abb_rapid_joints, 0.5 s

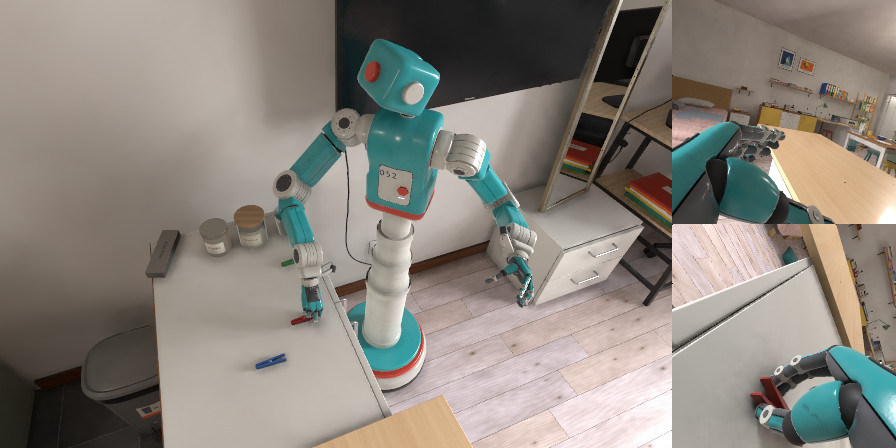R joints 50 33 -68 82 42 -44 5, 407 -84 11, 12 -13 -98, 73 68 0, 12, tips 9 18 82, 15 40 83, 4 40 83, -6 27 39, -14 27 35. L joints -27 27 41 128 60 -21 52, 307 313 217, 85 -48 -23, -53 -79 -30, 63, tips 10 8 81, 14 -69 82, 3 -70 83, -8 -70 80, -19 -69 68. Torso joints 376. Camera 906 210 899, -65 -30 -70, -41 91 -1
T_ROB_R: MoveAbsJ [49.9,33.4,-68.2,82.3,41.6,-43.5,5.1], vmax, fine, tool0;
T_ROB_R: g_MoveTo 12.2;
T_ROB_R: Set_thumb [9.4,18.2,82.2];
T_ROB_R: Set_index [15.2,40.0,83.2];
T_ROB_R: Set_middle [3.8,40.5,82.6];
T_ROB_R: Set_ring [-6.5,27.0,39.2];
T_ROB_R: Set_little [-14.3,27.0,35.5];
T_ROB_L: MoveAbsJ [-27.4,27.1,41.3,127.8,59.9,-21.4,51.9], vmax, fine, tool0;
T_ROB_L: g_MoveTo 63.4;
T_ROB_L: Set_thumb [9.9,7.6,81.3];
T_ROB_L: Set_index [13.9,-69.4,82.1];
T_ROB_L: Set_middle [2.6,-69.7,82.7];
T_ROB_L: Set_ring [-8.3,-70.2,80.2];
T_ROB_L: Set_little [-18.6,-68.6,67.6];
Set_torso [376.4];

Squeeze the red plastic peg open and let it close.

T_ROB_R: MoveAbsJ [50.0,33.2,-68.4,81.4,42.5,-43.1,4.4], vmax, fine, tool0;
T_ROB_R: g_MoveTo 0.0;
T_ROB_R: Set_thumb [9.6,18.4,82.2];
T_ROB_R: Set_index [15.2,39.7,83.2];
T_ROB_R: Set_middle [3.9,40.6,82.7];
T_ROB_R: Set_ring [-6.5,26.9,39.2];
T_ROB_R: Set_little [-13.9,27.1,34.7];
T_ROB_L: MoveAbsJ [-27.1,27.1,41.2,127.7,59.7,-21.6,52.1], vmax, fine, tool0;
